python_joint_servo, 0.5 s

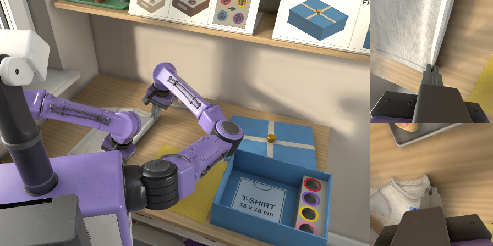R joints 71 54 118 89 -62 -107 100, 583 -286 28, 15 19 -97, -55 -80 -24, 4. L joints 114 -15 76 90 -40 -107 99, 342 -120 27, 19 28 -94, -54 -77 -34, 3. Torso joints 565. Base. Camera -447 -211 841, 76 -14 -64, -18 -98 1
right.servo_j([1.234, 0.951, 2.056, 1.547, -1.086, -1.873, 1.743])
right.gripper.move(0.004)
left.servo_j([1.984, -0.264, 1.322, 1.578, -0.702, -1.873, 1.735])
left.gripper.move(0.003)
torso.move(0.565)
base.move(0.000, 0.000, 0.000)

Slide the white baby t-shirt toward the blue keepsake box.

right.servo_j([1.211, 0.953, 2.083, 1.545, -1.073, -1.915, 1.754])
right.gripper.move(0.003)
left.servo_j([1.973, -0.270, 1.330, 1.572, -0.709, -1.855, 1.731])
